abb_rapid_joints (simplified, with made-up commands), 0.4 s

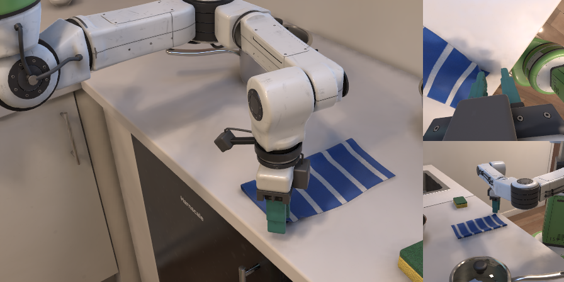R joints 37 86 92 111 -86 -89 -52, 312 -403 34, 0 0 -100, -100 10 0, 27. Torso joints 400. Camera -340 -459 644, 80 19 -57, 18 -98 -8
MoveAbsJ [36.6,86.1,92.1,111.2,-85.5,-89.4,-52.2], v10, fine, tool0;
g_MoveTo 27.0;
Set_torso [400.3];

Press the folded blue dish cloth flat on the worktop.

MoveAbsJ [37.4,92.9,83.7,113.7,-95.1,-94.4,-55.8], v300, fine, tool0;
g_MoveTo 85.2;
